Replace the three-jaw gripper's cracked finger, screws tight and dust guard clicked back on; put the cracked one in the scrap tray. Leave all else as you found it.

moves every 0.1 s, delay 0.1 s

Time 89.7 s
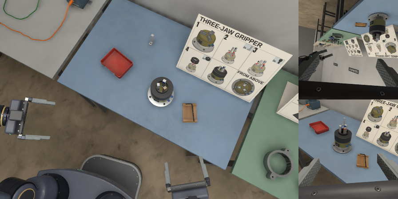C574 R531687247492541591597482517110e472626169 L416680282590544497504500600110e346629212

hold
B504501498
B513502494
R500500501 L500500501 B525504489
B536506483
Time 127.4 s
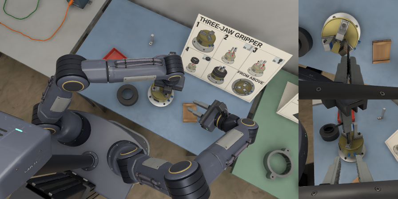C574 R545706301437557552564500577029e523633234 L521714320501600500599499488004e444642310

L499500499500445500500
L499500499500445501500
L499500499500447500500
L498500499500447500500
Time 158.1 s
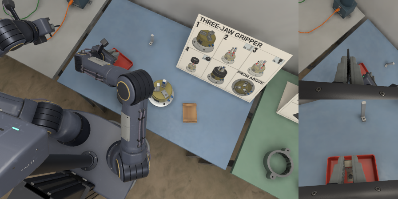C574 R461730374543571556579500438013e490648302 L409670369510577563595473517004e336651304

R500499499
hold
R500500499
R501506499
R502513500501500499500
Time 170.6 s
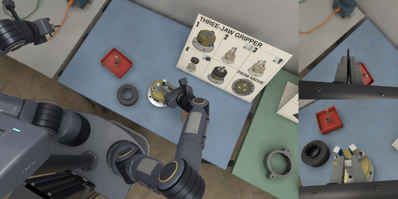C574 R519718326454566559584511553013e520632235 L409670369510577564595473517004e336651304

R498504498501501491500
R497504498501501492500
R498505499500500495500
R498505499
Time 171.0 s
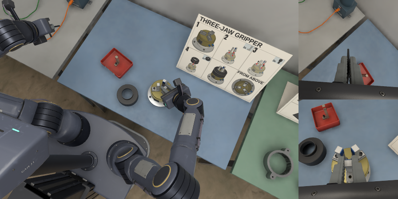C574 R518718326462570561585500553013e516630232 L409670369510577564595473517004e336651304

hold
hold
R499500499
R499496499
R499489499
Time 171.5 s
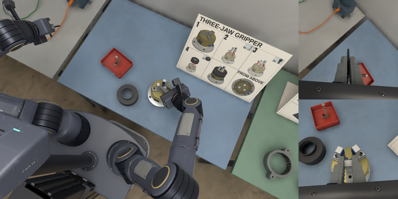C574 R518718326462570560585500553013e516630232 L409670369510577564595473517004e336651304

R500483499
R500486499
R499491499
R500495500
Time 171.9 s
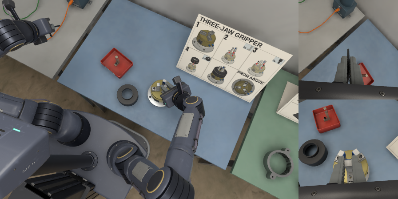C574 R518713325462570560585500553013e513629230 L409670369510577564595473517004e336651304

hold
hold
hold
R498508498506500497500
R497516497511500494500
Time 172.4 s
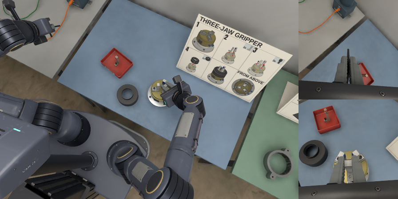C574 R518712326462570560585500553013e513629230 L409670369510577564595473517004e336651304

R498515496508500495500
R500508498
R501504499
R500502499
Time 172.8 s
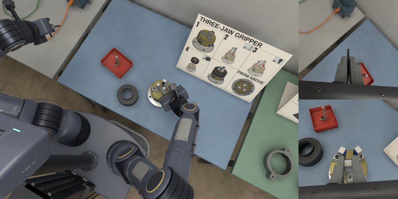C574 R517718325466566567584490553013e513630230 L409670369510577564595473517004e336651304

R499501498
R499501497
R499501496
R499501496
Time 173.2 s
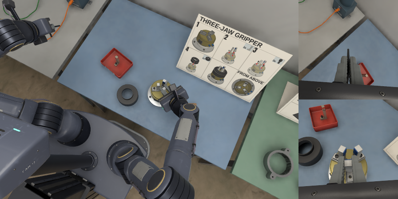C574 R517718324466566567584489553013e513629230 L409670369510577564595473517004e336651304

R499500498497500502500
R500501500494500504500
R501502501493500505500
R501503502493500505500
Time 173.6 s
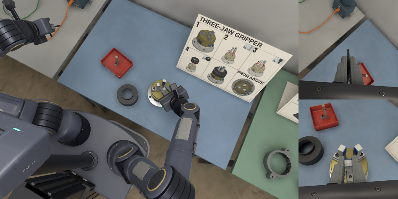C574 R517719325464568564585494553013e515630231 L409670369510577564595473517004e336651304

R501502501
R500502500
R500502500
hold
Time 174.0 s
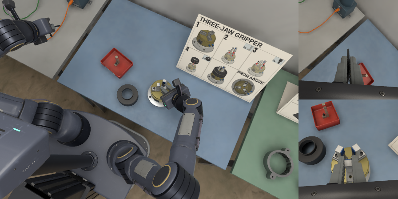C574 R518719326462570561585500553013e516630233 L409670369510577564595473517004e336651304

hold
R500502500500500500515
hold
hold
hold
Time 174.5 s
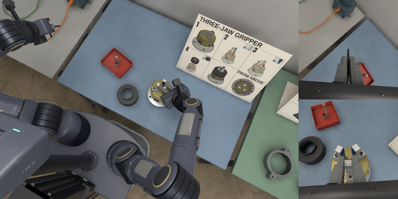C574 R518720326462570560585500553027e517631233 L409670369510577564595473517004e336651304

hold
R499499499
R500493498
R501484497
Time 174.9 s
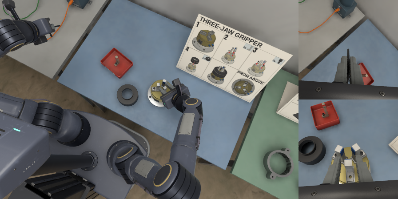C574 R518720326462570560585500553028e517631233 L409670369510577564595473517004e336651304

R499476498500499498496
R495474501500496495500
R484484509499490490500
R470502520498483482500
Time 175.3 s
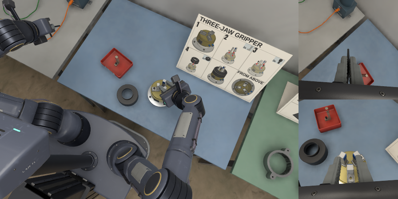C574 R516710326463572559582496557028e512629229 L409670369510577564595473517004e336651304

R461516528498478477500
R457519531498475476500e529508539
R457518531497473477500
R457518531496472478500
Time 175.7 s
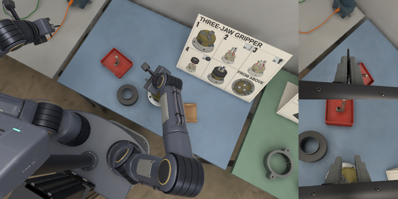C574 R497718340473587542547474584024e523632246 L409670369510577564595473517004e336651304

R457519529495471479500
R457519529494470481500
R458518530493470483500
R458518530492469484500
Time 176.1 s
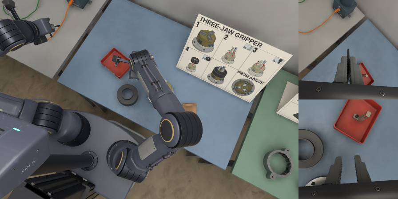C574 R481725352483595526505475597024e522637268 L409670369510577564595473517004e336651304

R457517529491469485500
R458517528490469487500e465535564
R463515524490473490500
R474511518493480494500
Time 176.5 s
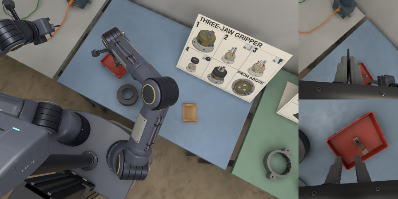C574 R462733365496600506457493590024e510649297 L409670369510577564595473517004e336651304

R486505510496489497500
R495502502499496499500
hold
hold
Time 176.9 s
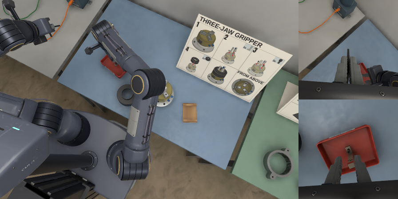C574 R456735369500600500444500583024e501656307 L409670369510577564595473517004e336651304

hold
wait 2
R501498499
hold
hold
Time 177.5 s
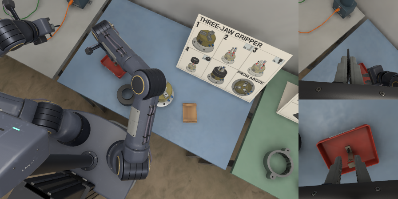C574 R457735369500600500444500583024e501656307 L409670369510577564595473517004e336651304

hold
R501507499500499500500
R502516499
R502523499
R501526499
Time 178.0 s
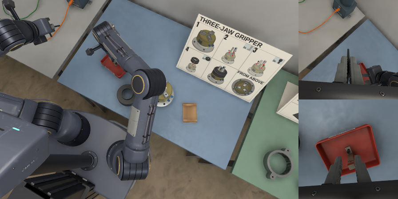C574 R457740369500600500444500583024e501658309 L409670369510577563595473517004e336651304

R500525499
R501522499
R501516499
R500509499
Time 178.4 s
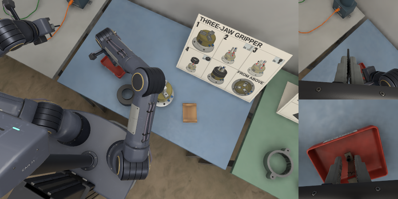C574 R457750369500600500443500582024e501662311 L409670369510577563595473517004e336651304

R500504499
hold
hold
R501499499500499500476
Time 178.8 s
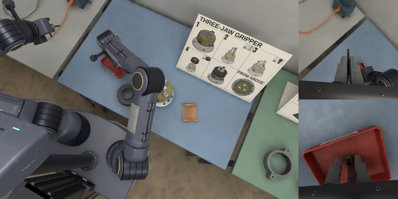C574 R457752369500600500443500582024e501662311 L409670369510577564595473517004e336651304

hold
hold
hold
R500499498
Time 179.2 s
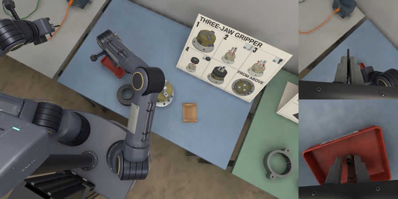C574 R457752369500600500443500582010e501662311 L409670369510577563595473517004e336651304

hold
hold
hold
hold
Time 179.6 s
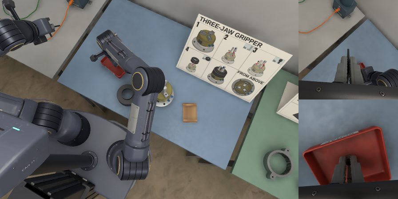C574 R457752369500600500443500582009e501662311 L409670369510577564595473517004e336651304

hold
R500488499e503499498
R500476499
R501466499
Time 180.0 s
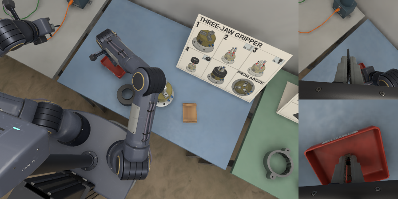C574 R457747369500600500443500582009e502661310 L409670370510577563595473517004e336651304

R502460498
R508459492500495501500
R516461486500488501500
R529466477501480500500
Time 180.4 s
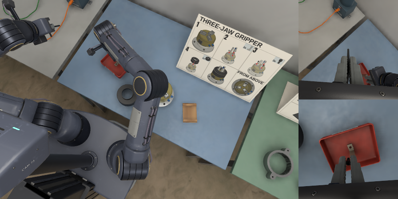C574 R459732367499600500438499579009e503656306 L409670370510577563595473517004e336651304

R539469470501473500500e537481466
R543471466501470500500e539483462
R543472466501469500500e535485459
R543474465501469500500
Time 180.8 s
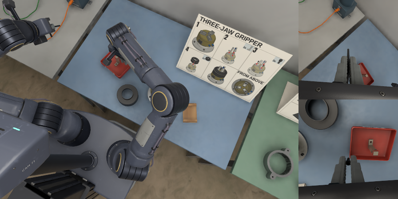C574 R476719355499600502413498549009e517647291 L409670369510577564595473517004e336651304

R545478465501469500500
R547483463501468499500
R546489463501469499500
R547494462501469499500e515494449
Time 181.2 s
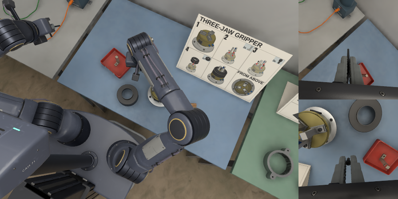C574 R495710340498600504400498504009e528641270 L409670369510577563595473517004e336651304

R548498462501469499500
R549500463501469499500
R545503465501471499500
R530512475501480499500
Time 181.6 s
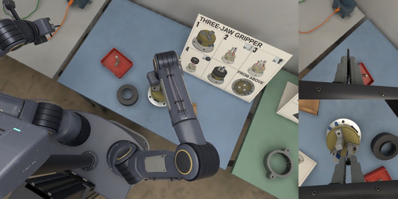C574 R516710325497600505409499459009e532638248 L409670369510577563595473517004e336651304

R515523487501490500500
R505530495
R502532499500499500500
R500525500
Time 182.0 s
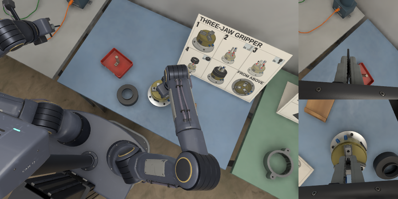C574 R522722320496600505416499446009e533638243 L409670369510577564595473517004e336651304

R499516499
R499507499
hold
R500500499
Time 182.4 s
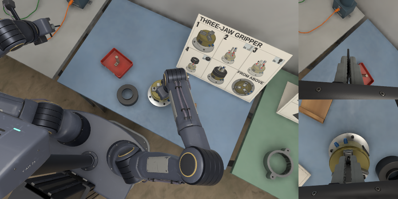C574 R522727320496600505416500446009e534640244 L409670369510577564595473517004e336651304

hold
hold
hold
R499499499
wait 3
R499501499e504502500
R499502500
R500503500
R500504499
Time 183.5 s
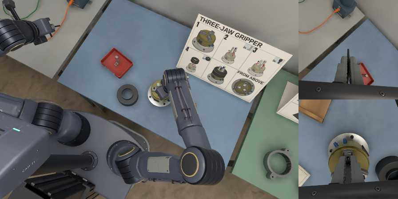C574 R521727320496600505416499446009e536640244 L409670369510577564595473517004e336651304

R500506499
R500506499
hold
hold
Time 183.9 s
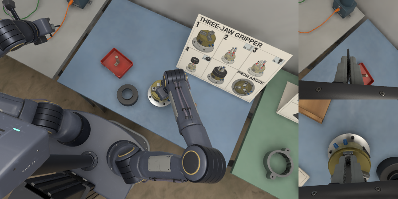C574 R522730320496600505416499446009e536641245 L409670369510577564595473517004e336651304

hold
R500500499500500499515
hold
hold
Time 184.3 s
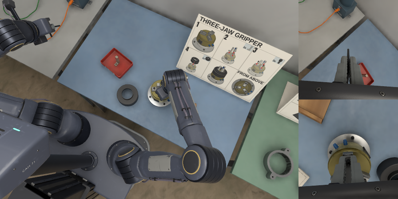C574 R522730320496600505416500446009e536641246 L409670369510577564595473517004e336651304

hold
hold
R499499499
hold
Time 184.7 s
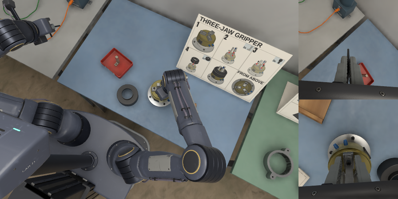C574 R522730320497600505416500446024e536641246 L409670369510577564595473517004e336651304

hold
hold
R500488499
R500475499 L502500498
R500465498501501501500 L514503492497499499500
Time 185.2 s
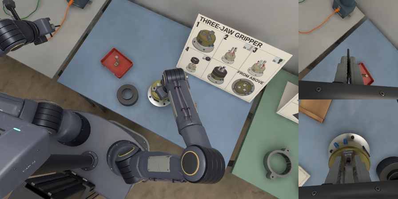C574 R522727320497600505416500446024e536640245 L410670369510577564595473517004e336651304

R501462497501505502500 L529506486494497498500
R504471495501515505500 L543509480492495498500e533473504
R507482493502525509500 L553512476491495497500e542469503
R510490492503533512500 L558513474490494497500e549467499
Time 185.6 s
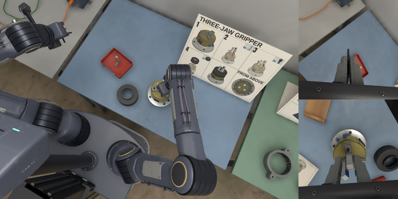C574 R523713318491599509406494465024e527635237 L427674362508583555593473526004e349640305

R511494491503537514500 L558512473489494497500
R511497490502539516500 L557512474489494497500
R511497490500539517500 L557513474489494498500
R510497490498538518500 L557513475489493498500
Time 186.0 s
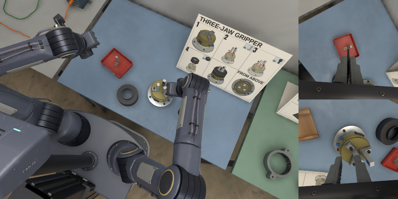C574 R528711314477595521406473521024e519631231 L452680351506591542589476540004e374628302

R510497490497538520500 L557512474489493498500
R510496491496536521500 L556512474489493498500
R510496491494535522500 L556512475490493498500e559498492
R510496490492534523500 L556512475490493498500
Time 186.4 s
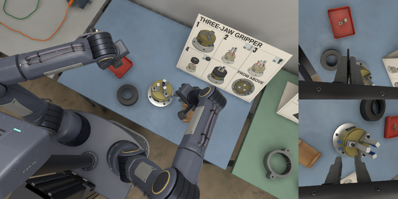C574 R532710311464588531438453562024e516630230 L474685341503596529584481551004e394624300

R511496490491534524500 L557511474490493499500
R511496490490533525500 L557512474489493499500
R510496490489532526500 L557512474489493499500
R510496490488530527500 L556512475489493500500
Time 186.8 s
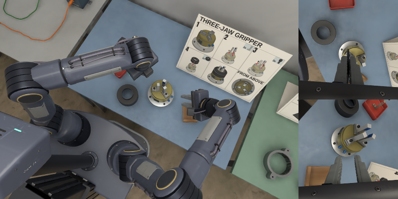C574 R538708307450576542503453588024e518631229 L502691329501599512577491564004e426630298

R510495490486529528500 L553512476490493500500
R510495490485527529500e515508497 L541516481492495500500
R509495490485525528500e516509496 L527521488495496500500
R507496492488519522500 L512525494
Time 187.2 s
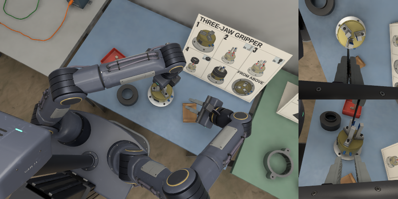C574 R543707303441564549549481585024e522633229 L520697321499600501572500570004e443638299

R504497495492512515500 L502527498
R500498497496505508500 L498522500
R499499499 L498514500
L498507500
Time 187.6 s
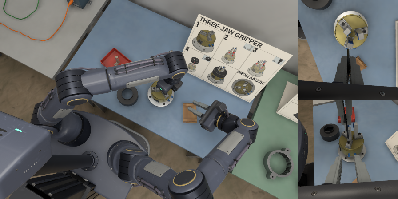C574 R545706301436557552564500577024e526636228 L522708320500600500571500571004e446641299

R499500500500500499500
hold
R498499499
hold
hold
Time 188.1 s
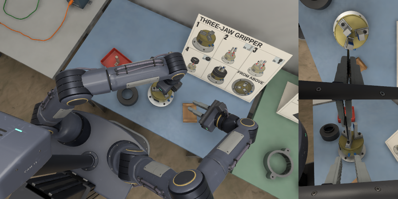C574 R545706301437557552564500577024e526636228 L522709320500600500571500571004e446641299

L498499500
R497499500 L497499500
hold
hold
hold
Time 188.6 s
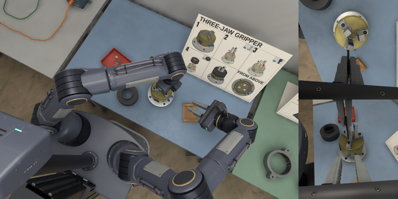C574 R544706301437557552564500577024e526635228 L521709320500600501571500571004e446641299

L499504500
L498509500
L498508499
L499505499
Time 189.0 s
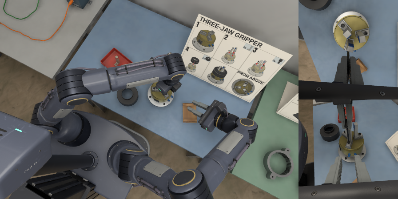C574 R544706301437557552564500577024e526635228 L521711321500600500571500571004e446641299

L499504499
L498505500
L498503500
hold
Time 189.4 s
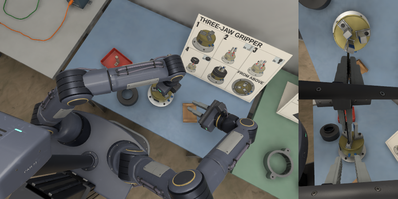C574 R544706301437557552564500577024e526635228 L521713320500600500571500571004e447641299

hold
L499500500500523500500
L499500500500545500500
L498500500500554499500
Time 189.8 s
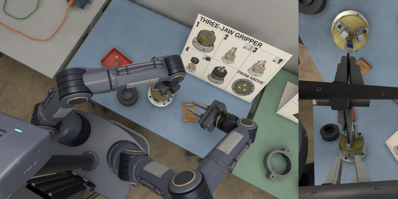C574 R544706301437557552564500577024e526635228 L521713320500600500585500553004e446641300

L498500500500556499500
L499500500500554500500
L499500500500553501500
L499500500500554500500
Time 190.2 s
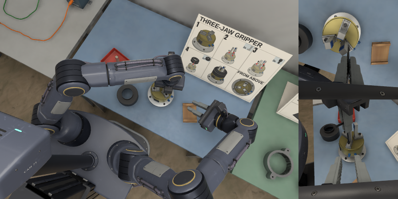C574 R544706301437557552564500577024e526635228 L521713320500600500597500475004e445641307

L498500500500555500500
L498500500500554500500
L499500500500555500500
L499500500501555500500
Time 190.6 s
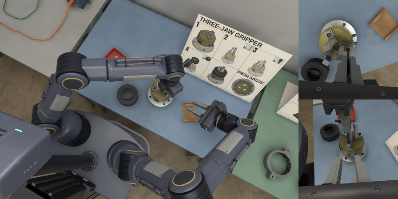C574 R544706301437557552564500577024e526635228 L521713320500600500547500412004e444643312

L498500499501554499500
L498500500500555499500
L499500500500554500500
L499500500500555500500
